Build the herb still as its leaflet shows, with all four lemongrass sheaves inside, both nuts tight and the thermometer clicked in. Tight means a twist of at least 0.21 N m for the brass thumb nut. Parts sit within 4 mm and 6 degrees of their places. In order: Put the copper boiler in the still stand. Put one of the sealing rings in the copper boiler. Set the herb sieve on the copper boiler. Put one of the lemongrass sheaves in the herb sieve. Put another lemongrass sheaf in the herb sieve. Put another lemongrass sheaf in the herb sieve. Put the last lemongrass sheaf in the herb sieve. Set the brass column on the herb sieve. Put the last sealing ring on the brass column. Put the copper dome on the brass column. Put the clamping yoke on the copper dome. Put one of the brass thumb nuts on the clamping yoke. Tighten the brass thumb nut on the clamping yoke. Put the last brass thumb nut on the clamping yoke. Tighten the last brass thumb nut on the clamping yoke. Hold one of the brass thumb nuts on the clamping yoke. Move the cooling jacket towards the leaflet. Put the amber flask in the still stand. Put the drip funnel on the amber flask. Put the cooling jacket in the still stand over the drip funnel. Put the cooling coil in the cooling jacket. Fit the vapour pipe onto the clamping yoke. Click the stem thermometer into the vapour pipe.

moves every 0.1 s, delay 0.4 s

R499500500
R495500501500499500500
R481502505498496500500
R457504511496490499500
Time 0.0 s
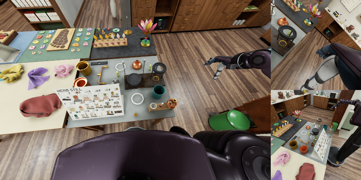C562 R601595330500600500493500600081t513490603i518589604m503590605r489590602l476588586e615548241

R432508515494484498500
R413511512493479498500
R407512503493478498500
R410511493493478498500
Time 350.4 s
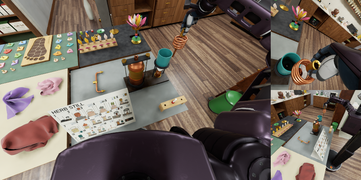C562 R558561371500600499508501600018t513523605i520553605m505554605r492536547l482535543e592531292

R498550504501494500500e505528503
R500546499501495500500e507523499
R499538497501497500500t501521492
R498521497
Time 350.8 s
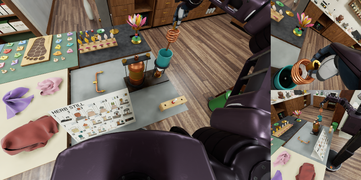C562 R553568382500600499498501600018t513523605i520553605m505554605r492536547l482535543e585532299

R499507498
hold
hold
hold
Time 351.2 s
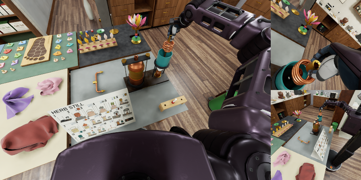C562 R552584382500600500493500600018t512523604i520553605m505555606r492536547l482535543e586540299

hold
R498498498
R498498497
hold
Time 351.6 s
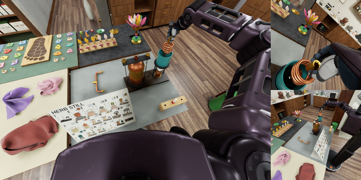C562 R553584382500600501493499600018t512524604i520553605m505555606r492536547l482535543e586540299

hold
hold
R499501498501499499500
R498504497502499498500
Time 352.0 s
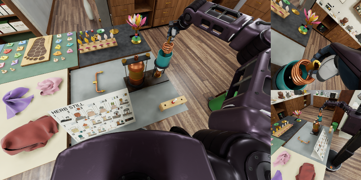C562 R552584382500600500494499600018t512524604i520553605m505555606r492536547l482535543e587540299

R498507497
R498508499
R499509499
R499508499
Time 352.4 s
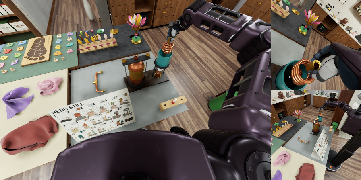C562 R552585382500600501493499600018t512524604i520553605m505555606r492536547l482535543e587540299

R499504498
hold
Rt502520494i498488496m500488495
hold
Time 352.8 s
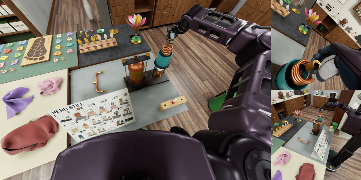C562 R552590382501600502493498600018t512524604i520553605m505555606r492536547l482535543e587542298

R499499499
hold
R498502499t503522492i498490496m499490495
R498509499
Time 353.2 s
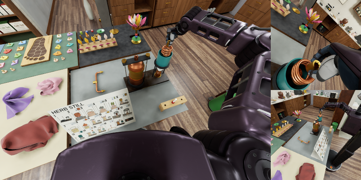C562 R552590381501600502493498600018t512523604i520553605m505554605r492536547l482535543e587542299

R499517499
R499522499
R499521499
R499516498
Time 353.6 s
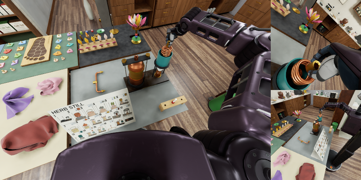C562 R552591382501600502493498600018t512523605i520553605m505554605r492536547l482535543e587543299

R499510498500500500500
R499507499
R499506499
R499504499
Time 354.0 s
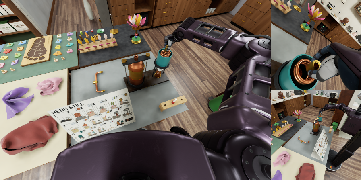C562 R552601382501600502493498600018t513523604i519553605m505554605r492536547l482535543e587547299

Rt501521493m500489495
hold
hold
Rt501511497i499494498m500494498
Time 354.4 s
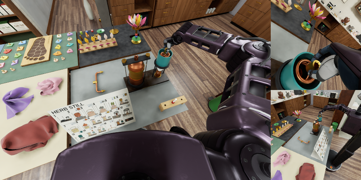C562 R552604382501600502493498600018t513523604i519553605m505554605r492536547l482535543e586549299

Rt501500500i500500501m499500500
Rt500498500i500502500m500502500
Rt500496500i500504500m500504500
Rt500491500i500511500m500510500r500500501l500500501
Ri500511500m501511500r500499505l500499504
Ri500507500m501507500r500499504
Rt500498500m501502500l500499502
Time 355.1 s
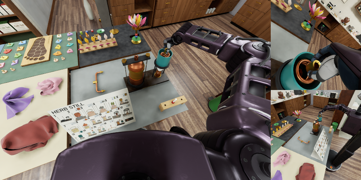C562 R552604382501600502493498600023t513520604i520556605m505557605r492536547l482535543e586549300

Rr500498503l501499503
hold
hold
Rr500500501l500500501
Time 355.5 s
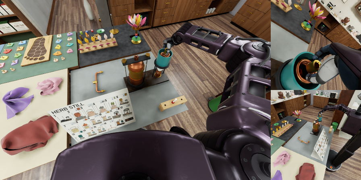C562 R552604382501600502493498600041t513513605i520566606m506566605r492535551l482533546e586549300

Rl500500501
Rr500501501l500500501
hold
R498491497500498500500t500494500i500507500m500507500r500501501
R496476494500495500500
R493471489500491500500e507484494
R489479483499486500500
R487487480499482500500t500499500
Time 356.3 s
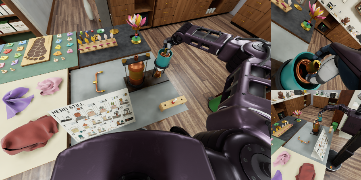C562 R552604382501600502493498600041t513512605i520566606m506566605r492533555l482533550e586549300

R487491479499481500500
R490493483500485500500
R494496491500492500500
R498498497
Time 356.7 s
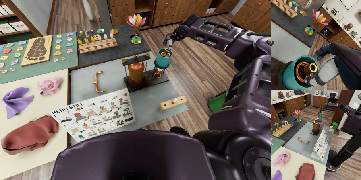C562 R550595378501600502480499598053t512507605i520573606m506573605r492534555l482533550e589544297

hold
hold
hold
hold
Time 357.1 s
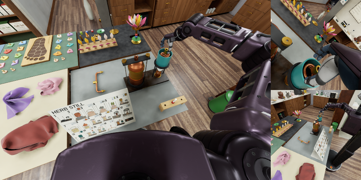C562 R546593372501600502460499592054t512506605i520573606m506573605r492534555l482533550e592544294

B502501506
B505501516
B509502529
B512504540
B515505550
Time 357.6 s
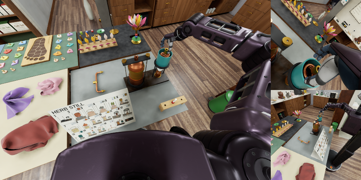C562 R546593372501600501460499592054t512506605i520573606m506573605r492534555l482533550e592544295

B518506559
B520506567
B522507574
B523508578
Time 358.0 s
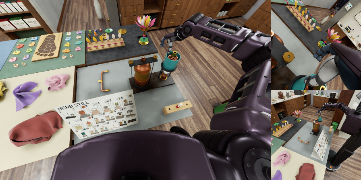C562 R546593372501600501460499592054t512506605i520573606m506573605r492534555l482533550e592544295

B524509581
B524509581
B523508580
B523507577
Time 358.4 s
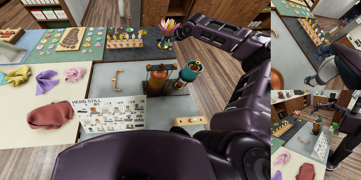C562 R546593372501600501460499592054t512506605i520573606m506573605r492534555l482533550e594544290

B521507572
B520507566
B517506557
B515504549
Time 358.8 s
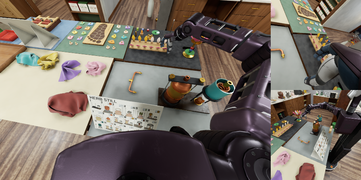C562 R546593372501600501460499592054t512506605i520573606m506573605r492534555l482533550e595544290

B511503537
B508502526
B504502514
hold
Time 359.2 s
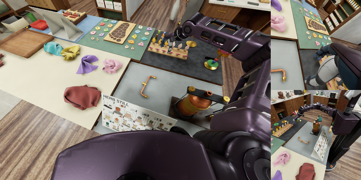C562 R546593371501600501460499592054t512506605i520573606m506573605r492534555l482533550e593544294

hold
hold
hold
hold
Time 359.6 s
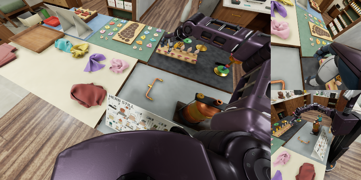C562 R546593371501600501460499592054t512506605i520573606m506573605r492534555l482533550e593544294

hold
hold
hold
Re499495501
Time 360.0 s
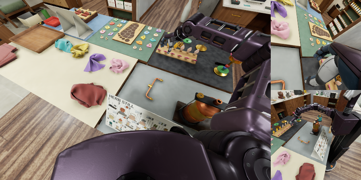C562 R546593372501600501460499592054t512506605i520573606m506573605r492534555l482533550e592544294

Re498486501
Re497481501
Re496477500
Re494477501
Re492477502
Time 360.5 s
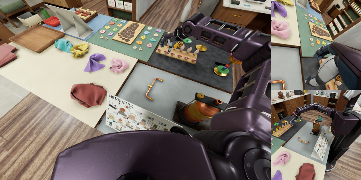C562 R546593372501600501460499592054t512506605i520573606m506573605r492534555l482533550e592543294

Re490476502
Re488475502
Re487477503
Re486478503
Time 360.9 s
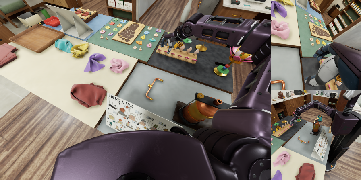C562 R546593372501600501460499592054t512506605i520573606m506573605r492534555l482533550e589532295

hold
hold
hold
R495520493500495500500
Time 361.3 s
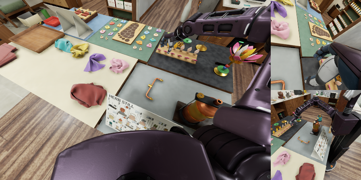C562 R546593372501600501460499592054t512506605i520573606m506573605r492534555l482533550e584522296

R491541487500489500500e511533504
R489551484500486500500e515548504
R490551484500486500500e514550501
R490550484500486500500e509547500
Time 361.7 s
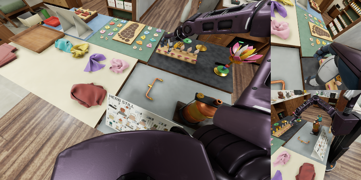C562 R546593372501600501460499592054t512506605i520573606m506573605r492534555l482533550e583521296

R489550484500486500500
R488550484500487500500
R488550484500487500500e497539500
R489550484500486500500e496543498
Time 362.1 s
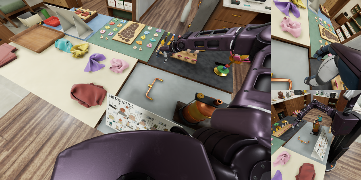C562 R542614366501600501442500582054t512506605i520573606m506573605r492534555l482533550e588542298

R491550485500486501500e493543497
R490548485500487501500
R490545486500488500500
R492540489500491499500
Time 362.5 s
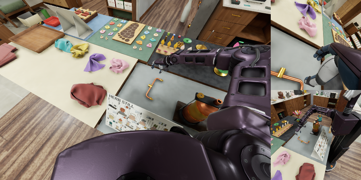C562 R538633360501600501429500571054t512506605i520573606m506573605r492534555l482533550e587553299

R495533492501494500500
R497519495501497500500
hold
hold
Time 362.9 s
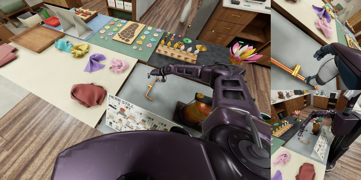C562 R534654354500600500417500556054t512506605i520573606m506573605r492534555l482533550e583571297

R499499500
hold
hold
hold
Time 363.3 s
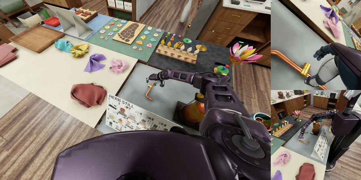C562 R533663353500600500414500551054t512506605i520573606m506573605r492534555l482533550e580580296

hold
hold
R499499500
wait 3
R498510499
R498520499
R499523498
R499519499
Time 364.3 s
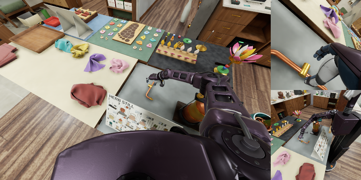C562 R533663353500600500414500551054t512506605i520573606m506573605r492534555l482533550e580580296

R499515499
R499510499
hold
R496505495
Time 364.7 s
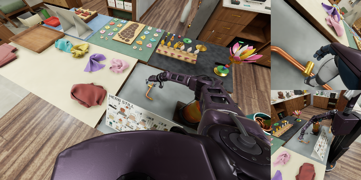C562 R533669353500600500414500551054t512506605i520573606m506573605r492534555l482533550e576585295

R499499500500500500500
hold
hold
hold
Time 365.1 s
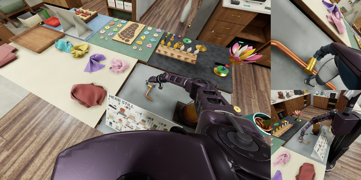C562 R533673354500600501415500552054t512506605i520573606m506573605r492534555l482533550e573589295

hold
R499496500500500500500
R498493501
R498491502
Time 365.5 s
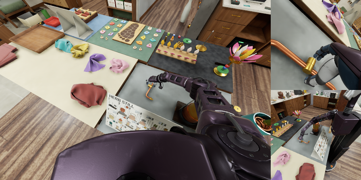C562 R534672355500600501415500552054t512506605i520573606m506573605r492534555l482533550e573588295

R497493500
hold
hold
hold
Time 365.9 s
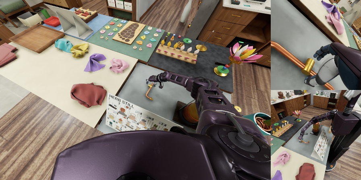C562 R533671355500600501415500552054t512506605i520573606m506573605r492534555l482533550e574587295

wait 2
Re499493505
R499499499e498488509
Re497488509
Re497490508
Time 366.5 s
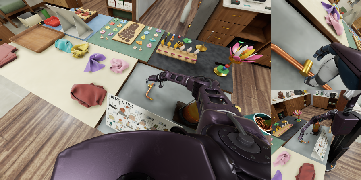C562 R533669355500600501415500552054t512506605i520573606m506573605r492534555l482533550e575586295

Re496491508
hold
hold
hold
